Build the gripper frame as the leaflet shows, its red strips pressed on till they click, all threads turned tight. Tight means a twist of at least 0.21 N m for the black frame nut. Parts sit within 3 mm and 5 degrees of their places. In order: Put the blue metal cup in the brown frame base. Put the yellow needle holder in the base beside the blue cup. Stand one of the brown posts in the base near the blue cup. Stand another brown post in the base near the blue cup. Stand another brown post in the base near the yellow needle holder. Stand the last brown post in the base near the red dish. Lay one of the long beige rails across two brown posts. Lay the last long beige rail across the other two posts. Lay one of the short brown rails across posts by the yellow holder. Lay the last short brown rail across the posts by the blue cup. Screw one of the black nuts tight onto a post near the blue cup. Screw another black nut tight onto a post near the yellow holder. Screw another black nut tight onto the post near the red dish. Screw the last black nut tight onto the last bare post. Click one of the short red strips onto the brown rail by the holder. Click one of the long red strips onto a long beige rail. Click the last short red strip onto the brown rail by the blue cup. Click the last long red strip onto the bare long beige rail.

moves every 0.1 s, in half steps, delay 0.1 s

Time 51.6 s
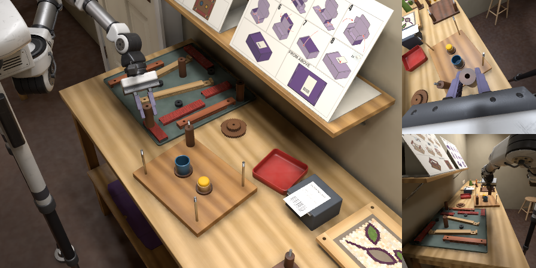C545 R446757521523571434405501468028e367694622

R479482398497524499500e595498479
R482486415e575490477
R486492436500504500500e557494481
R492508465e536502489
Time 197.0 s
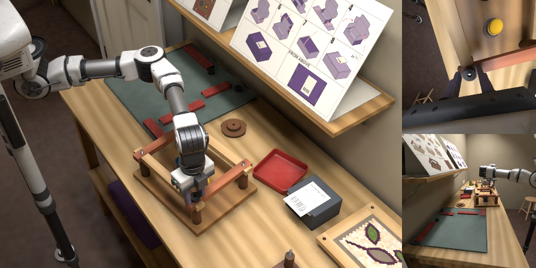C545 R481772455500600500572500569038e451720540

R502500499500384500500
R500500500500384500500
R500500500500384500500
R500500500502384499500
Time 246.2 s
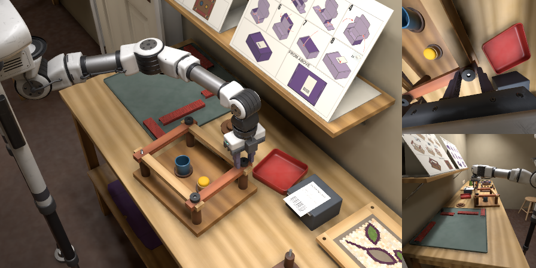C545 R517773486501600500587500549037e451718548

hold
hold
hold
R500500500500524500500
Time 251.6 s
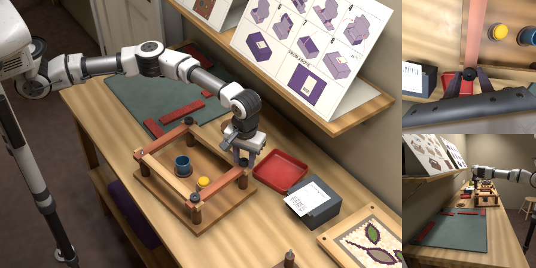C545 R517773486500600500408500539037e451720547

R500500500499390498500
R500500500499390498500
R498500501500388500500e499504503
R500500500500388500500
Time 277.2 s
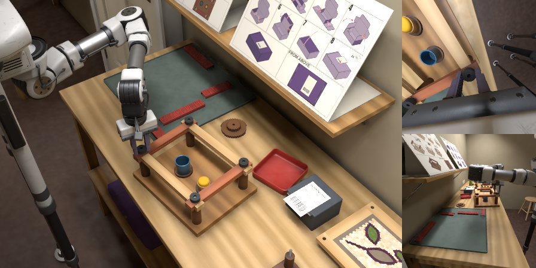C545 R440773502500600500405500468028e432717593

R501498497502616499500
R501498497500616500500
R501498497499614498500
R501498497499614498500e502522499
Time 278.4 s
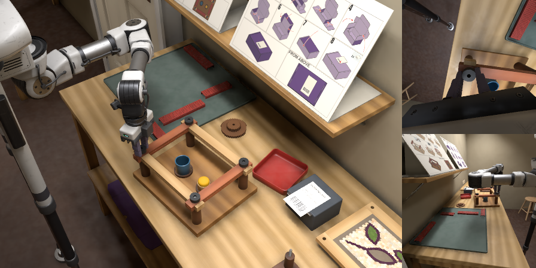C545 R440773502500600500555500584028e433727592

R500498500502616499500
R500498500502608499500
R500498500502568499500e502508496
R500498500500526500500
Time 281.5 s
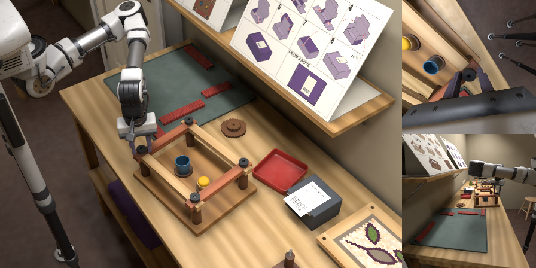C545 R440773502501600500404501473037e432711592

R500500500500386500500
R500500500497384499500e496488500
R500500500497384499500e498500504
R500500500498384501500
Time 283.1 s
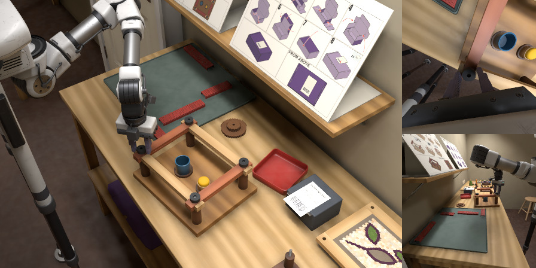C545 R440773502501600500597499475037e428695590

R500500500500500500500
hold
hold
hold
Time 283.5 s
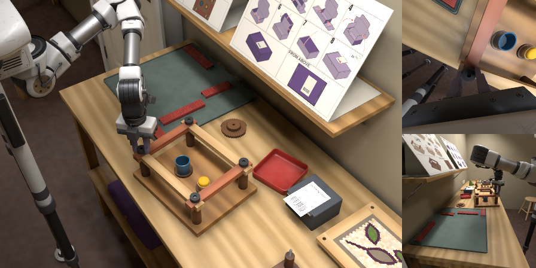C545 R440773502501600500597499474028e428695590

R500500500500508500500
R500500500500546500500
R500500500500588500500
R500500500500610500500
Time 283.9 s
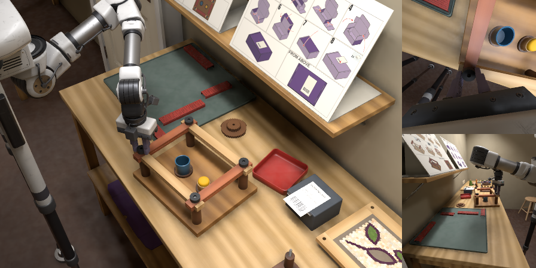C545 R440773502501600500589499454028e428696590

R500500500500616500500e509536506
R500500500502616499500
R500500500502616499500
R500500500500616500500
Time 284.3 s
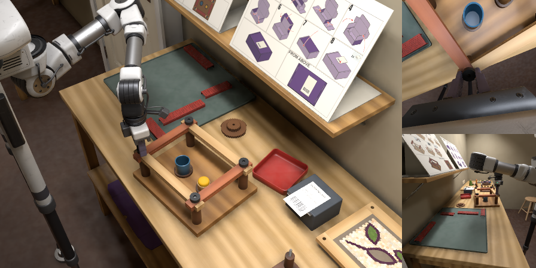C545 R440773502501600500526500404028e430703592

R502500499500616500500
R502498499500616500500e505528504
R502498499500616500500
R502498499502616499500
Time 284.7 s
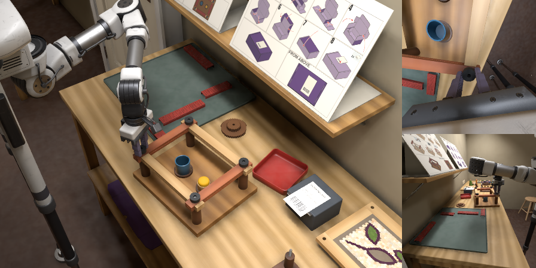C545 R440773502500600500446500416028e431708592

R502498499501616497500
R502498499499616498500e504528500
R502498499500616500500
R502498499502616499500
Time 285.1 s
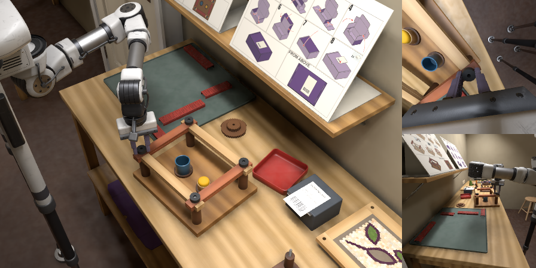C545 R440773502500600500401500484028e432713593

R502498499501614497500
R500498500500614500500
R500498500500616500500e502520499
R502498499499616498500
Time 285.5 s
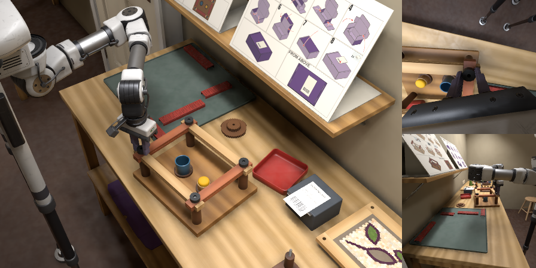C545 R440773502500600500421500561028e432717592

R502498499499616498500
R502498499501616497500
R500498500501616497500
R500498500499616498500
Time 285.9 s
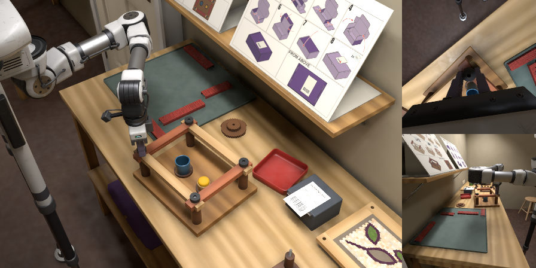C545 R440773502501600500493500600028e433721592

R500498500500616500500e502520499
R500498500500616500500
R500498500502616499500
R500498500502616499500
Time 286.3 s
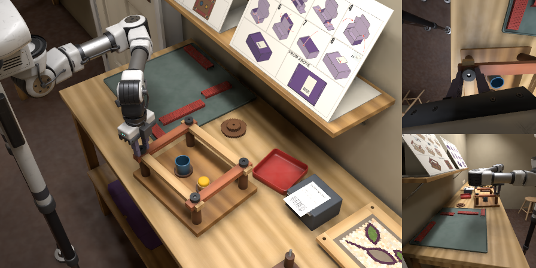C545 R440773502501600500569500572028e433724592

R500498500502608499500
R500498500500570500500
hold
hold
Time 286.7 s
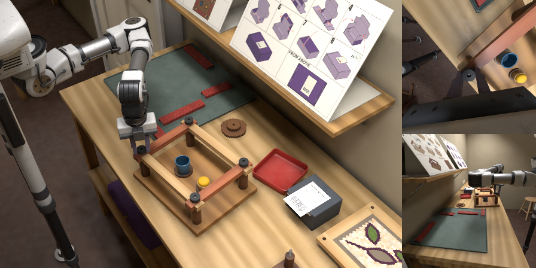C545 R440773502500600500598500519028e433726592

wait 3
R500496500
hold
hold
R500494500500500500510
R500494500500500500509
hold
hold
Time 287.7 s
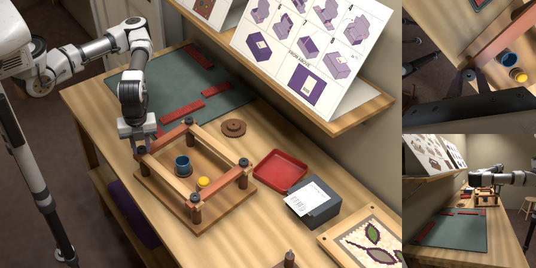C545 R440773502501600500598499518036e433726592

hold
R500502500
R500502500500476500500e501504497
R500500500500432500500
R500500500500398500500
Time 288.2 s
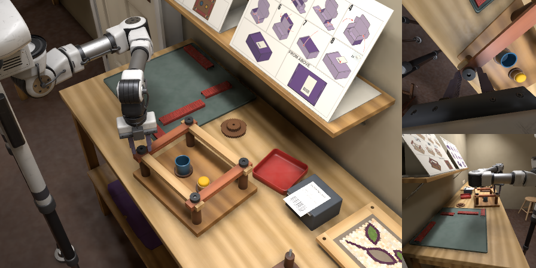C545 R440772502501600500597499524037e433726592

R500500500500386500500
R500500500500384500500
R500500500498384501500e498494501
R500500500498384501500
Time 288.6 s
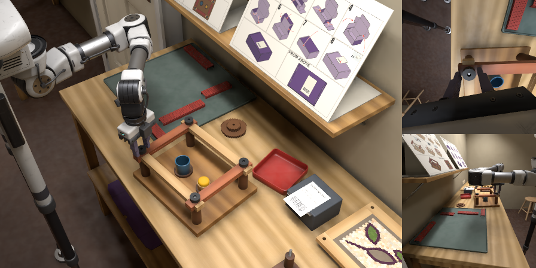C545 R440772502501600500552499585037e433723592

R500500500498384501500
R500500500500384500500
R500500500500384500500
R500500500500384500500
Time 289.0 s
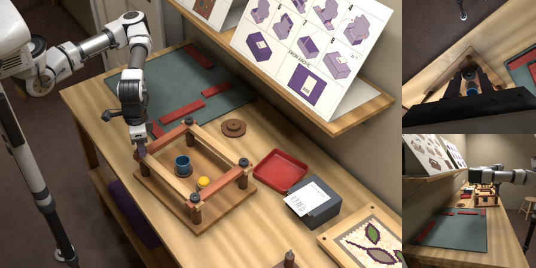C545 R441772502501600500472500596037e433720592

R500500500498384501500
R500500500498384501500
R500500500500384500500e498486501
R500500500500384500500
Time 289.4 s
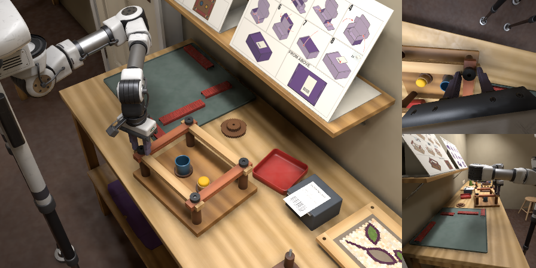C545 R440772502501600500410501543037e432716593

R500500500500384500500
R500500500498384501500
R499500498498384501500
R500500500500384500500
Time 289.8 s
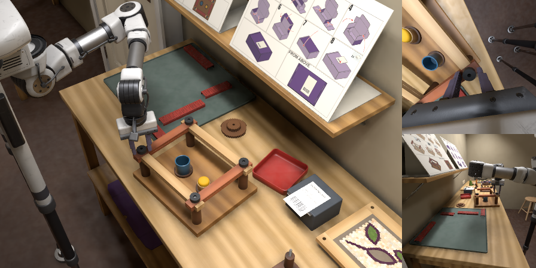C545 R440772502500600500408500462037e432712592

R500500500500384500500
R500498500500384500500e496480500
R500500500500384500500
R500500500500384500500
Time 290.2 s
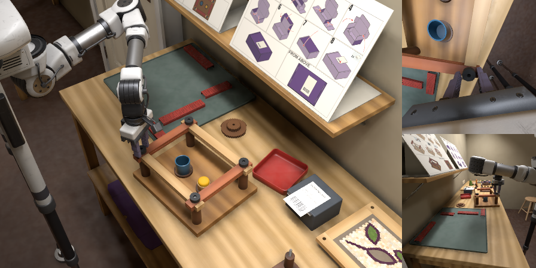C545 R440772502501600500467500406037e431707592

R500500500500384500500
R498500501500384500500
R500500500497386499500
R500500500497386499500e492476498
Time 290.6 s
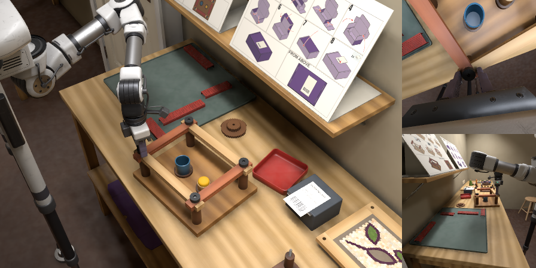C545 R440772502501600500548500412037e430701591

R501500502500384500500
R500500500501408502500
R500498500500454500500
hold
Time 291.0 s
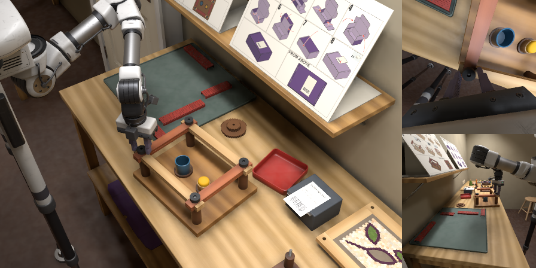C545 R440772502501600500595499470037e428695590

R500500500500498500500
hold
hold
R501500502500502500479
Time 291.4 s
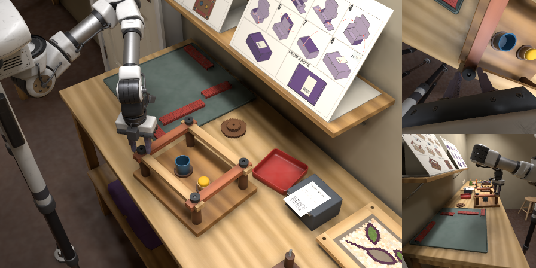C545 R440772502501600500597499476037e428694590

hold
R500500500
hold
hold
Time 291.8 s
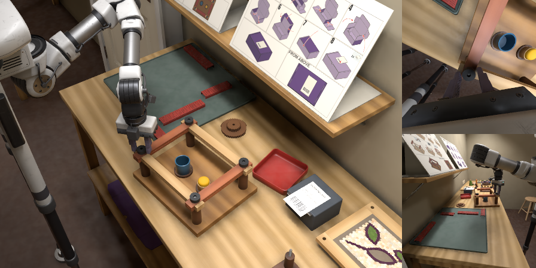C545 R440772502501600500597499475037e428694590

hold
R500500500500524500500
R500500500500568500500
R500500500500602500500
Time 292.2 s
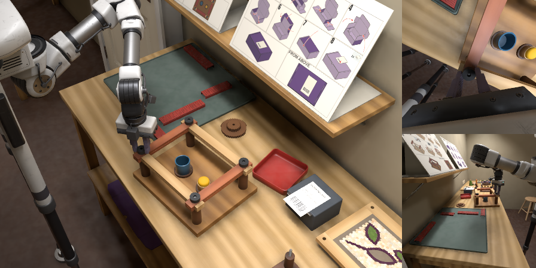C545 R440772502501600500595499470029e428695590

R500500500500614500500e508538509
R500500500500616500500
R500500500500616500500
R500500500502616499500
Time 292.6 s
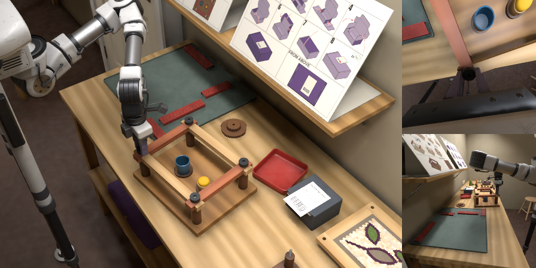C545 R440772502501600500547499412029e430702592

R500500500502616499500
R500500500502616499500
R500500500502616499500e507530503
R500500500502616499500
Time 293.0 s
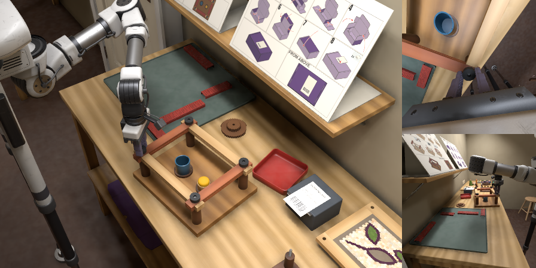C545 R440772502500600500466500406029e431707592

R500500500502616499500
R500500500501616497500
R500500500501616497500
R500500500501616497500
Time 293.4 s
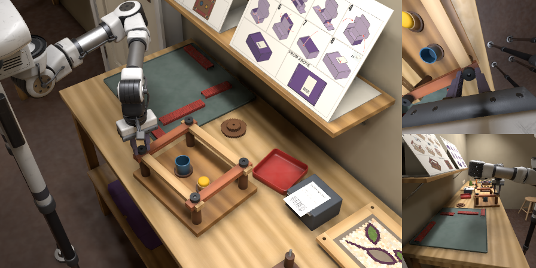C545 R440773502500600500407500462029e432712593

R500498500501616497500e504526500
R500498500501616497500
R500498500501616497500
R502498499501616497500
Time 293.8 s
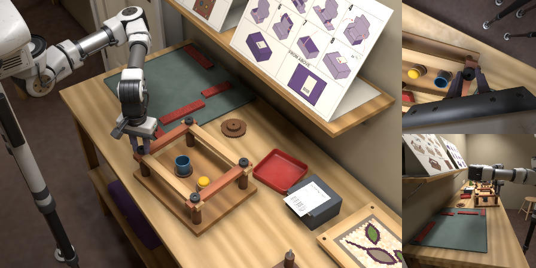C545 R440773502500600500410500543029e432717593

R502498499499616498500
R500498500500616500500
R500498500500616500500e502520499
R500498500499616498500
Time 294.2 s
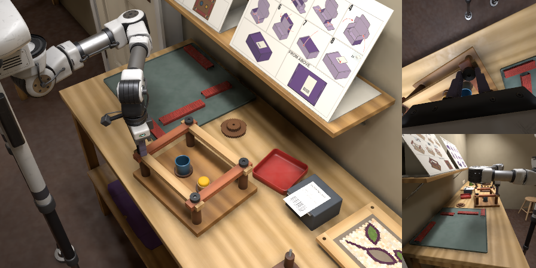C545 R440773502500600500472500596029e433720592

R502498499499616498500
R502498499502616499500
R502498499502616499500
R502498499502616499500
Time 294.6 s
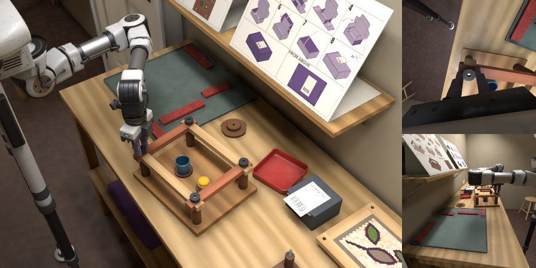C545 R440773502500600500552500585029e433723592

R502498499501616497500e503516501
R502498499499590498500
R502498499499546498500
hold
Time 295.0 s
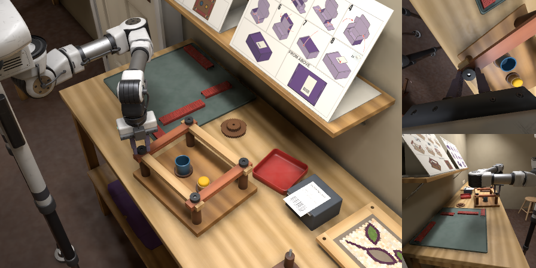C545 R440773502500600500597500525029e433727592

R502498499499502498500
hold
hold
R502498499499498498510
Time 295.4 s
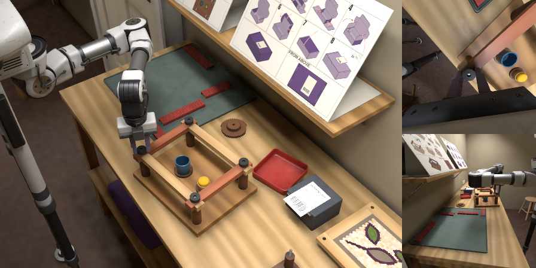C545 R440773502500600500598500518029e433727592

R502498499499498498509
hold
hold
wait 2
R498500501500474500500
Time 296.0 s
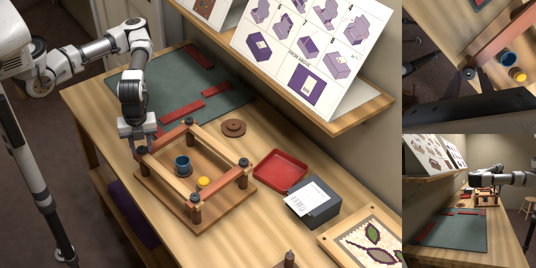C545 R441772502501600500598499519038e433727592

R498500501500430500500
R500500500500398500500
R500500500500386500500e502492499
R500500500498384501500
